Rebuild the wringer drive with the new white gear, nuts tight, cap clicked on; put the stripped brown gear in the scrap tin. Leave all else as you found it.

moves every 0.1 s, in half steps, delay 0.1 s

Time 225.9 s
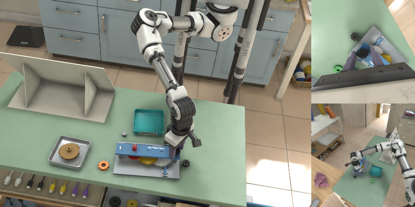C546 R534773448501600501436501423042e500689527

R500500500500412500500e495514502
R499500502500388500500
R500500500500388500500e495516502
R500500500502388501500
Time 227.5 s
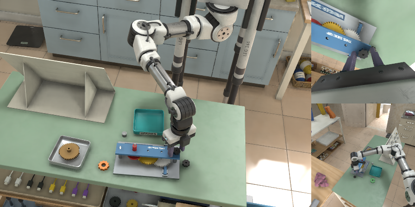C546 R534773448501600501579499562042e496702529

R500500500500386500500e499510497
R500500500500386500500
R500500500502388501500e499504502
R500502500500388500500
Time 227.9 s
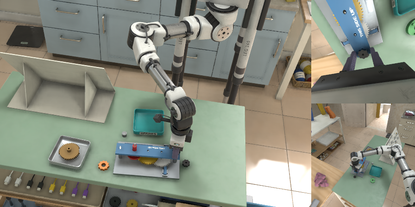C546 R534773448501600501512499599042e496704529

R500500500500386500500e499504502
R500500500500386500500
R500498500500394500460e499502502
R502500501500430500460
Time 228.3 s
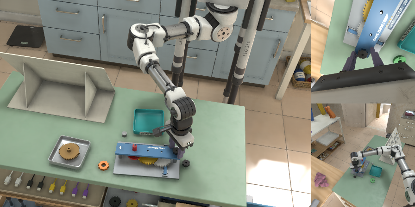C546 R534773448500600501438500579042e495706529

R500500500500470500460
hold
hold
R500500500500500500472
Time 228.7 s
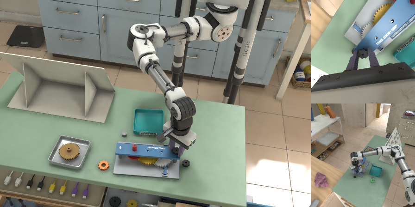C546 R534773448501600501423500564027e495706529

hold
hold
R499500502500544500500
R499500502500588500500e501496498
R499500502500612500500
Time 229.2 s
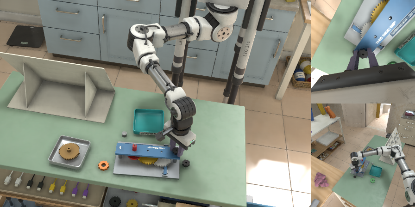C546 R534773448501600501435500576026e495706529

R499500502500614500500e502484501
R499500502500616500500
R499500502500616500500
R499500502500614500500e502492497
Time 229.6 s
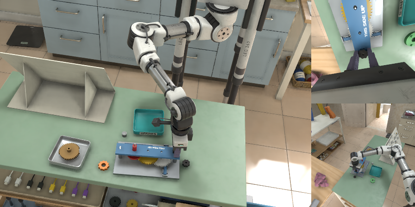C546 R534773448501600501508499600026e496704529

R499500502500614500500
R499500502499614502500e503484499
R499500502499616502500
R499500502500614500500e504484498
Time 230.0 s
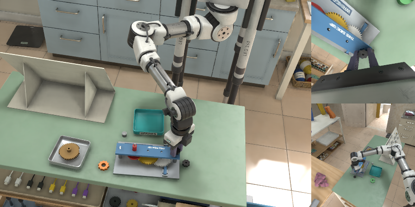C546 R534773448501600501576499565026e496703529

R499500502499614502500
R499500502499614502500e504478500
R500500500500616500500
R498500499500616500500e504480500
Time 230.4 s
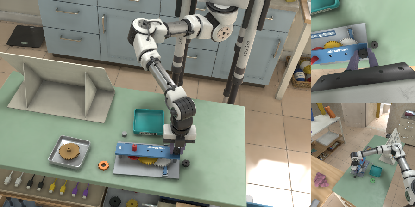C546 R534773448501600501600499492026e496700529

R498500499499614502500
R498500499499614502500e505480498
R500500500499614502500
R500500500499614502500e505480498
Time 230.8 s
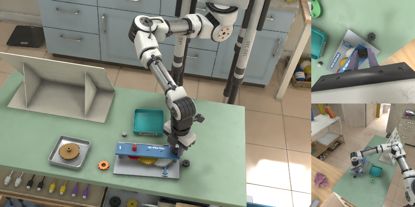C546 R534773448501600501564500423026e497697528

R498500499499614502500
R498500499499614502500e508476498
R498500499499614502500
R498500499499614502500e508476498
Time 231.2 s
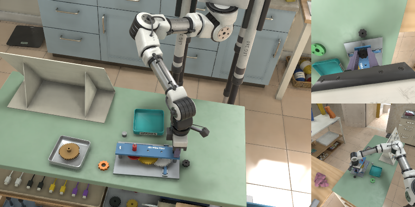C546 R534774448501600501491501400026e498693528

R498500499499606502516
R498500499499570502500
Re504488500
hold
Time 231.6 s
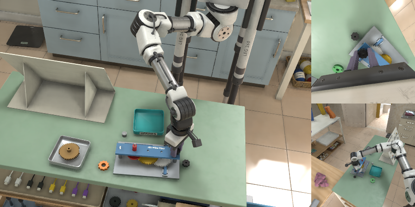C546 R534774448501600501436501423034e500690527

hold
R502498501500500500500
hold
hold
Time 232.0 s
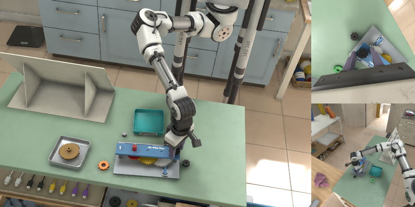C546 R534773448500600501436501423042e500689527

hold
R500502500500456500500
R500502500500412500500e492520502
R500502500500388500500
R500500500500388500500e495516502
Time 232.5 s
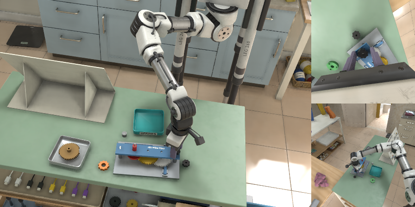C546 R534774448501600501460501409042e499691528

R500500500502386501500
R500500500502386501500e496516500
R500500500500386500500
R499500502501388498500e496518500
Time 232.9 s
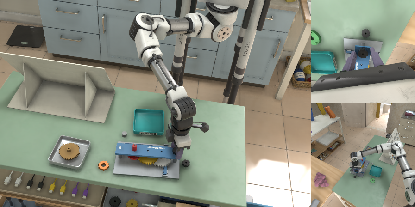C546 R534773448500600501536501407042e498695528

R500500500500386500500
R500500500502386501500e497512501
R500502500502386501500
R500500500502388501500e498512499
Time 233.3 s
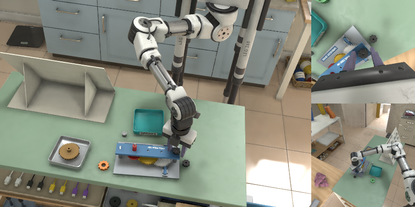C546 R534774448500600501591500460042e497699529

R500500500501388498500
R500500500501386498500e497512501
R500502500500386500500
R500500500500386500500e499508497
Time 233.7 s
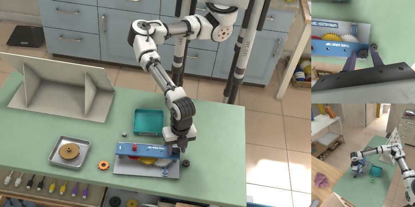C546 R534773448501600501593499536042e496702529

R500500500500386500500
R500500500500386500500e499504502
R500502500500386500500
R500500500502386501500
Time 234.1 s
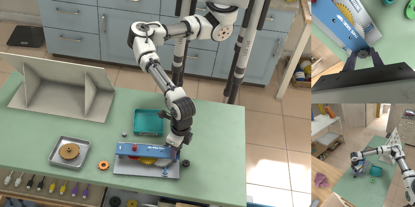C546 R534774448501600501540499591042e496704529

R500498500500388500500e499510497
R500500500500388500500
R500500500500386500500e499502502
R500502500500392500460
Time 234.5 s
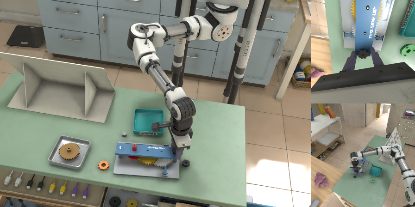C546 R534773448500600501464499593042e495706529

R500500500500430500460
R500500500500472500460
R500500500500496500463
hold
